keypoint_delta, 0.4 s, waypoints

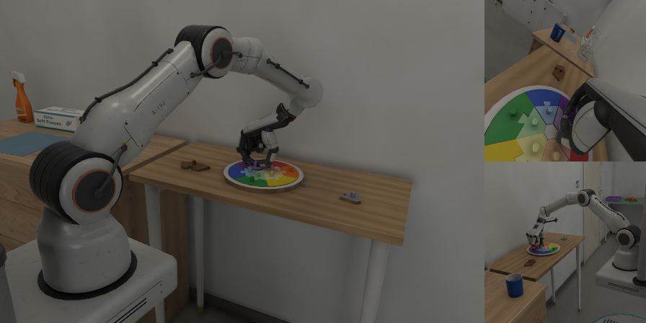R 55 448 1159, -2 100 1, -85 -2 52, 0, tips 24 51 154, 26 80 156, 9 64 89, -14 60 80, -31 59 73. Base. Camera 469, 1 35 94, 100 -2 0

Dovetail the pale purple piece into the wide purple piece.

R500504500505500497497500502t500499500i500501500m500500500r500500500l501500500 B500500500
